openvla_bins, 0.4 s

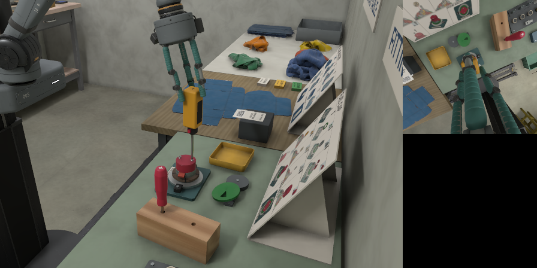R -24 -109 955, 24 93 28, -4 30 -95, 50. Base. Camera 646, 3 -88 -47

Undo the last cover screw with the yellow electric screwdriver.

128 128 128 128 128 128 81 128 128 128
